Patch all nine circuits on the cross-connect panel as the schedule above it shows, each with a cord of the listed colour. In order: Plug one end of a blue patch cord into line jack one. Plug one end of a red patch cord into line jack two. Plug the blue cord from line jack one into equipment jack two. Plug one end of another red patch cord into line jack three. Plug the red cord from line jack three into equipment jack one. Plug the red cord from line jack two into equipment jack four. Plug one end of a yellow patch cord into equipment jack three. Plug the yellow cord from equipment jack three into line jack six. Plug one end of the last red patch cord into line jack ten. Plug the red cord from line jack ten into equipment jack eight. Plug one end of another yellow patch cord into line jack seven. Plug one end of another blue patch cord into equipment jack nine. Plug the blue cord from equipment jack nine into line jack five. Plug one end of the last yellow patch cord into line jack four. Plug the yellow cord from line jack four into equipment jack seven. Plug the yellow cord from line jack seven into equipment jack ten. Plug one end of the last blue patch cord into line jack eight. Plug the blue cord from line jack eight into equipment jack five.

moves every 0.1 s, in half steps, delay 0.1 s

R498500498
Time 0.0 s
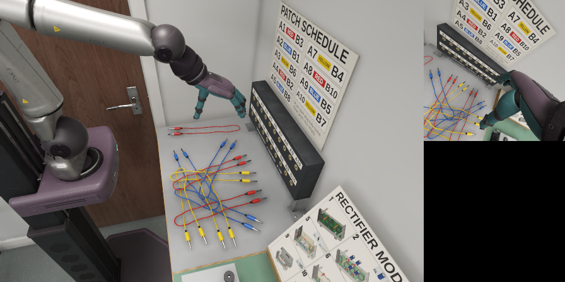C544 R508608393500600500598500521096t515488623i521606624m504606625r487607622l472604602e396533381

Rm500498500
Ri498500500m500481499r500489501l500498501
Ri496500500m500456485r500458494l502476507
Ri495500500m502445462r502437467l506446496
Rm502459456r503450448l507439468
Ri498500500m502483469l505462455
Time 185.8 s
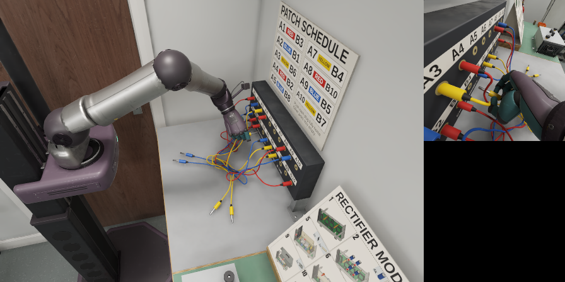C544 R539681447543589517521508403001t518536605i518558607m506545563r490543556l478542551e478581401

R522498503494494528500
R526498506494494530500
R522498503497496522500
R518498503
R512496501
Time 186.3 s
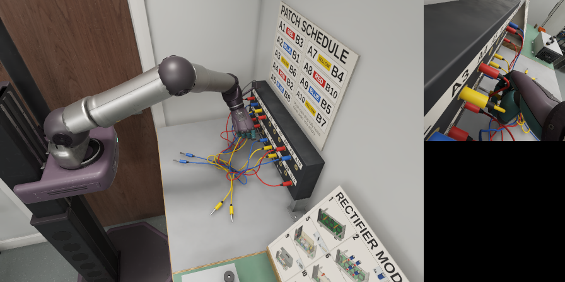C544 R543681448526595515523509403001t517536605i518558608m506545563r490543556l478542551e480586402

R510496501
R508496500
R508496500
R508496500502500492500
R506494500503502482500
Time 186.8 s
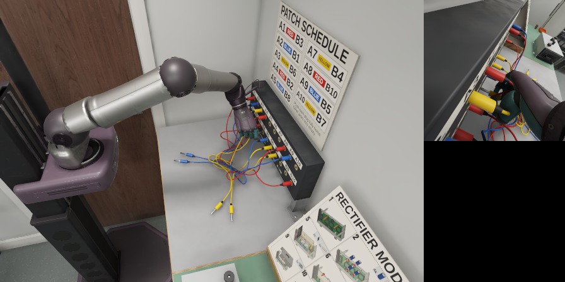C544 R545681448526595515523509403001t517536605i518558608m506545563r490543556l478542551e480587403

R504494500506502474500
R502496500506502472500
R506496500505502480500
R510494503503502488500
R510494501
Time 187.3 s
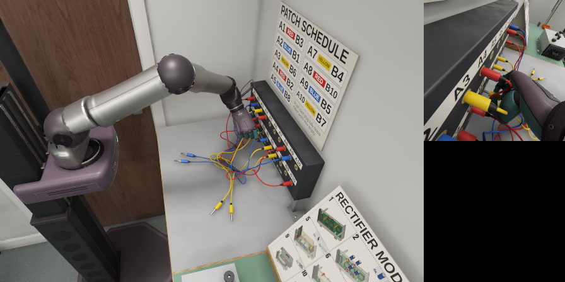C544 R547681449540590518524509403001t517536605i518558608m506545563r490543556l478542551e480585403

hold
R506496500
hold
hold
hold
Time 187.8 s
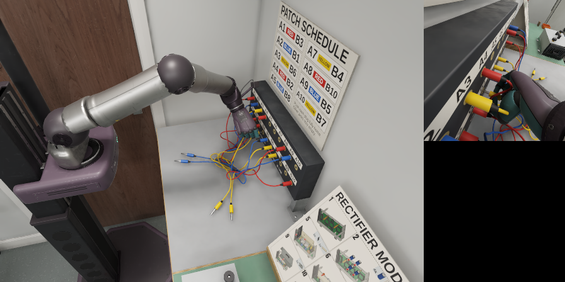C544 R548681449541590518523508403001t517536605i518559608m506545563r490543556l478542551e480585403

hold
hold
hold
R504496500
R508496500t504523485i505477483
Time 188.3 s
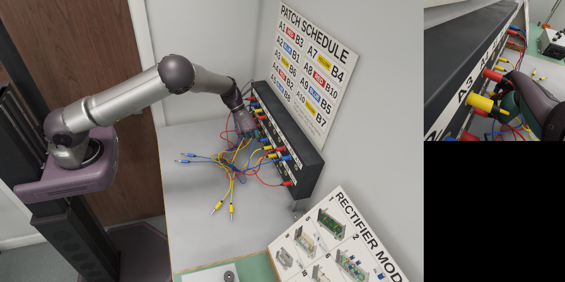C544 R548681449541589518523509403001t517536605i518559608m506545563r490543556l478542551e480585403

R514494503t505527480i507474478
R522494505t505528480i507473478
R526494506t505528479
R532492508i507472477
R538492508
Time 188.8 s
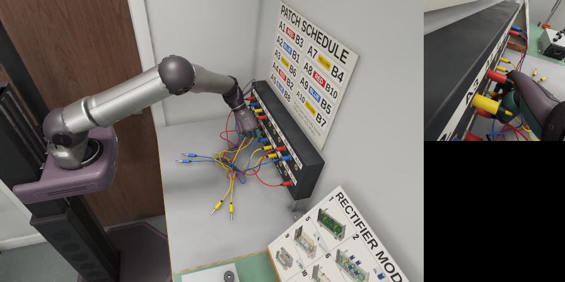C544 R550680450541589517523508403000t515538605i518560609m506545563r490543556l478542551e480586404

R542492508
R538492508
hold
R520494501500498504500
R510496499500498502500
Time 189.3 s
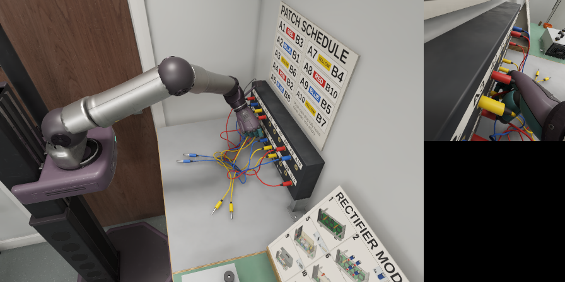C544 R552680451544588518523508403000t514539605i518561609m506545563r490543556l478542551e480588406

R506498496500498502500
R502498496500500502500
hold
hold
hold
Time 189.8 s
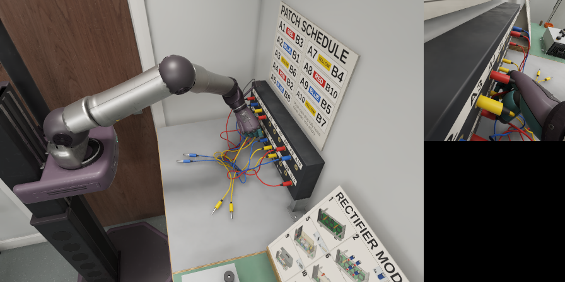C544 R552680450546587519523508403000t514539605i518561609m506545563r490543556l478542551e480587405

hold
R506496498500500506500
R510494501499500510500
R516494501
R524492503
R532492506500498506500
R536490506
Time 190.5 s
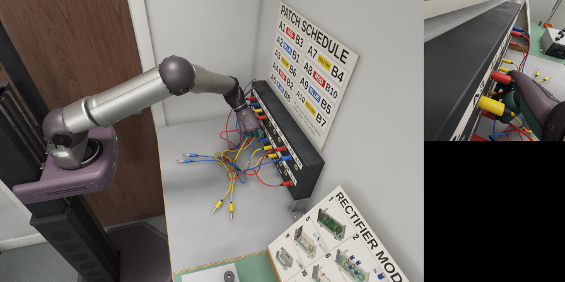C544 R552680450544588518523509403000t514539605i518561609m506545563r490543556l478542551e480587405

R538490506
R534490506
R522494501498498506500
R510496497498498506500
R504498496498498506500
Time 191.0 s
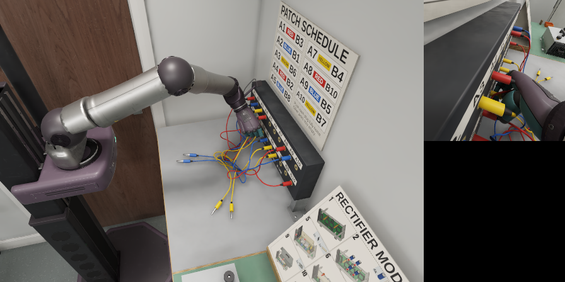C544 R552680451546587519523509403000t514539605i518561609m506545563r490543556l478542551e480588406

R500498494500500506500
hold
R502498496500500506500
hold
hold
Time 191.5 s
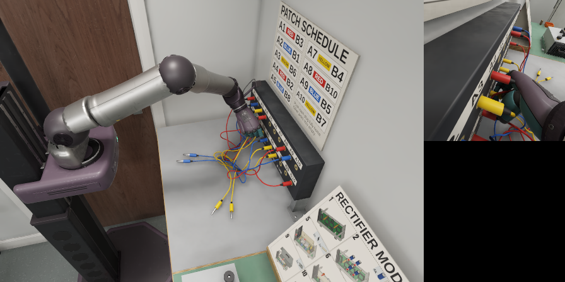C544 R552680451546587519523509403000t515539605i518561609m506545563r490543556l478542551e480587405

hold
R502496498t506519487i506476483m500499502r500499502l500499501
R500494498500500504500t504504496i502490494m500499506r500498507l501498505
R496492500t503493501i500501498m500497508r500498506
R480484495t502491502i500503499m500499508r500499507l501499506
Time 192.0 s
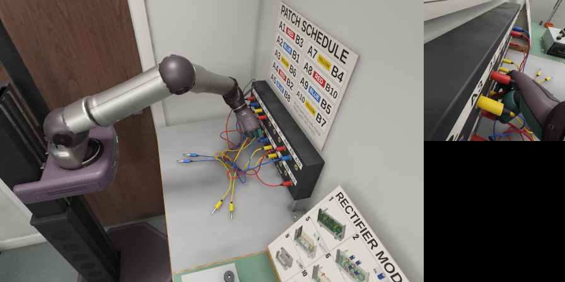C544 R552680450546587519524508403000t516538606i518561609m506544567r490541560l479540554e480587405

R454474491t501491503i500504499m500501506r500499505
R423460485t501493501m500500502r500499503l500499502
R397450478t501495499i500501500m500501502l500500502
R387446473t500499499i500499500l500500501
R389450473t500502499e460432468
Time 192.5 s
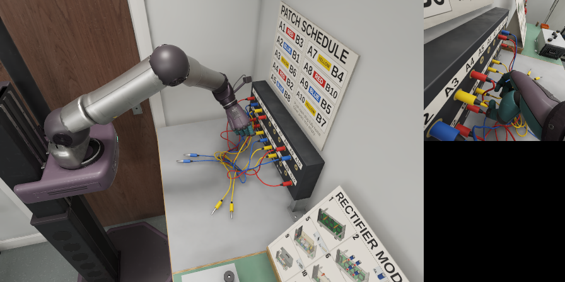C544 R540674448545587519524509403012t518527607i518565608m507543574r490540566l479539559e476578401

R407460476500504502500
R425470478500508502500
R443482475500520502500
R454490467500532504500
R461502456500548506500t499501500
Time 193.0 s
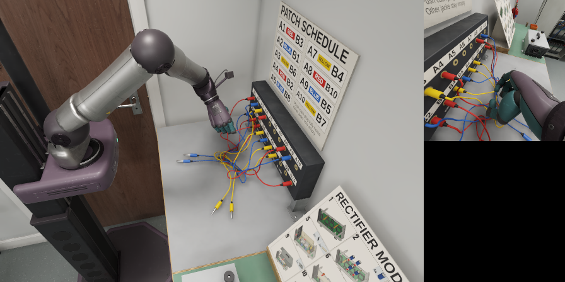C544 R523667443545588516517509402009t518529606i518564608m507544575r490540566l479539560e469567396

R467508446500562506500
R472514438502572506500
R476518436502578508500
R480520437504580508500
R484522437504580506500
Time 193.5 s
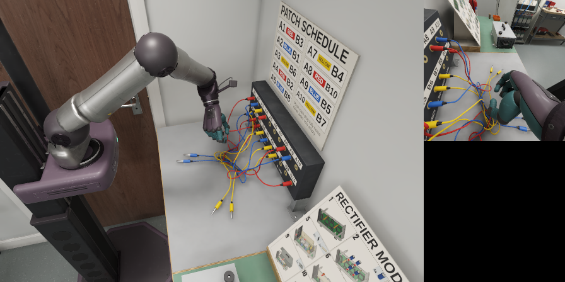C544 R517669431544590496470510405008t517531606i518564608m507544575r490540566l479539560e471569396

R484522439504580506500
R486522439506580506500
R488522439506580506500
R487522441506580504500
R487524441506580502500
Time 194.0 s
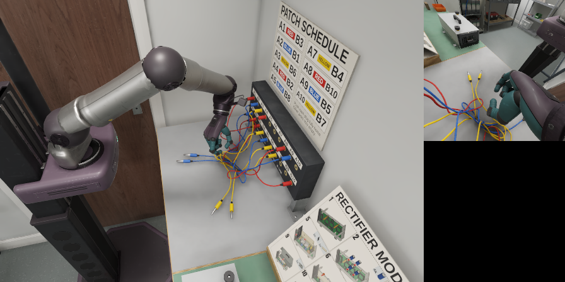C544 R514674418531592476423510437008t517531606i518564608m507544575r490540566l479539560e475575392

R487524441508580502500e512532441
R490524437508580502500
R490524437508580500500
R490528435508580500500
R490530435508580498500
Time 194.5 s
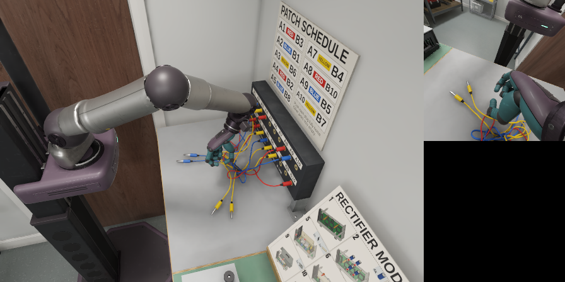C544 R511679405513594468401511491008t517531606i518564608m507544575r490540566l479539560e477581380

R490534433508576498500e489526417
R492536435506572498500e485536407
R493540444506562498500e485540413
R495542452504552498500e487544423
R498548464504538498500e492550439
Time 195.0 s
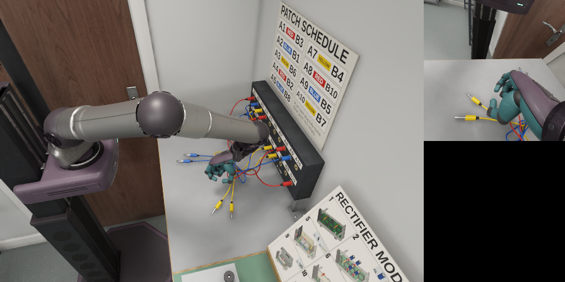C544 R509687392497595470410511542008t517531606i518564608m507544575r490540566l479539560e475587363

R500552472502524498500e497550456
R501558478502512498500
R501558482
R501542488
hold
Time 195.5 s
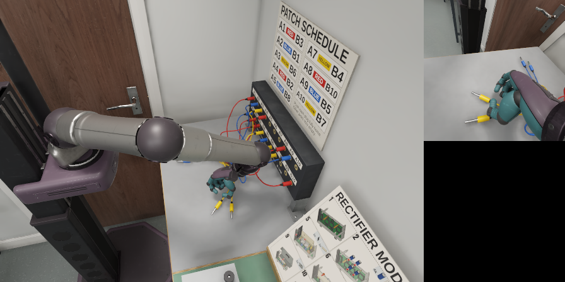C544 R509699387493596472417510555008t517531606i518564608m507544575r490540566l479539560e475596354

hold
R498500500
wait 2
R494512498
R492524494500498502500
R490534491
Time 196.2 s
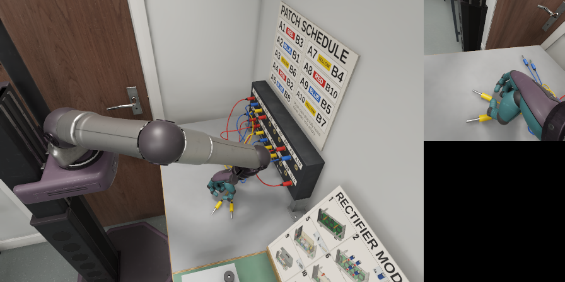C544 R510701386494596472417511555008t517531606i518564608m507544575r490540566l479539560e475599354

R491536489502496502500
R490534491
R492530492
R496524496
R498518498500500500500
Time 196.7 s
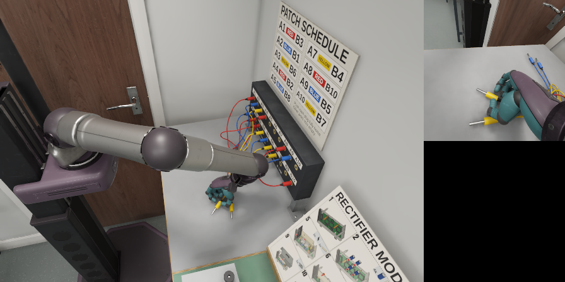C544 R508708384493596472416509553008t517531606i518564608m507544575r490540566l479539560e476603353

hold
hold
hold
hold
hold
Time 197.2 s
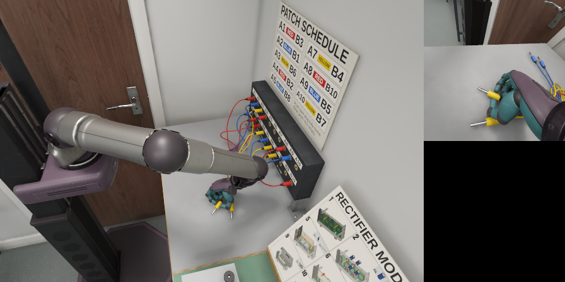C544 R508710384493596472416509553008t517530606i518563607m507544575r490540566l479539560e477605353

Rt500504501i500496501
hold
Rt500504500i500495500
Rt500503500i500495500
Rt501501498i501497498m500500499
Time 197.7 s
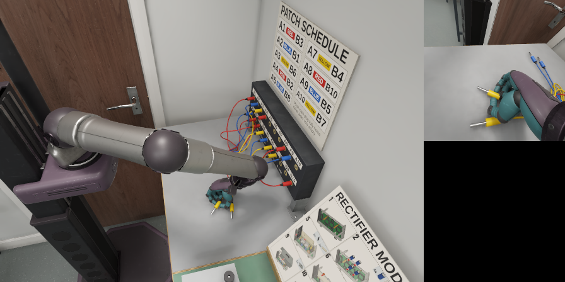C544 R508710384493596472416509553003t517534607i518560608m507544575r490540566l479539560e477605353

Rt501507495i502491495m500500497r500501498l500500498
Rt502514491i503486491r500500497
Rt501510494i502490494m500500497r500500497l501500497
R498488504t500505498i500495498m500500497r500500497
R497468510t500504499m500500497r500500497l501501498
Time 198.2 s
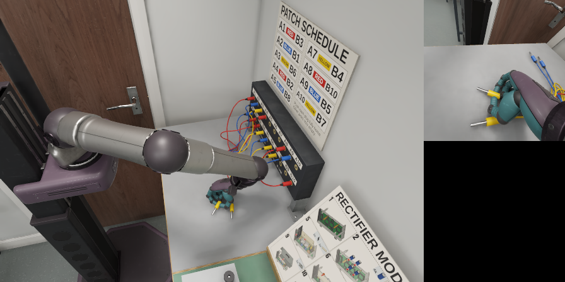C544 R508711384493596472416509553001t518535605i519558607m507544571r490540563l479539557e477605353

R495440516m500500497r500500497l500500498
R493414522t501505498i501495497m500500497r500500497l500500498
R493402524t501507497i502492497m500500497l500500498
R495404524500496500500m500500497r500501497l500501498
R499416522500488502500
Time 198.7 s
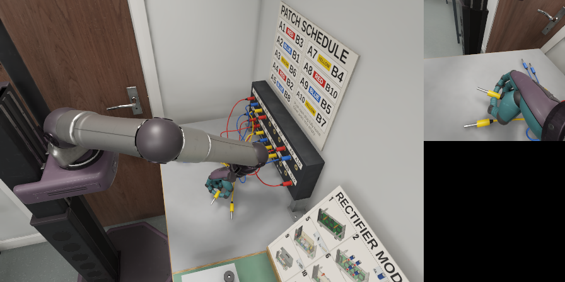C544 R507696388493596472416509553002t518534606i519558608m507544566r490540559l479540554e475597353

R505430520500476502500m500501498l500501498
R515438523500462504500
R523440525498448504500m500501498r499501499l500501499
R528442528498436504500
R532446530498430504500
